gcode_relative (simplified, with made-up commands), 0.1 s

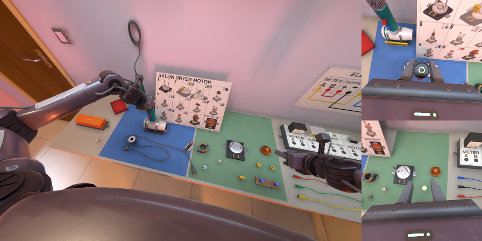R 431 -354 226, 61 11 -79, 17 -99 0, 39. L 574 283 225, 54 -1 -84, -1 -100 0, 33. Base. Camera 127 15 755, 57 12 -81, 21 -98 0

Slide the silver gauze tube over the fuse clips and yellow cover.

T2 G91 G1 X0.0 Y0.0 Z0.0 A0.0 B0.0 C0.0 S30.5
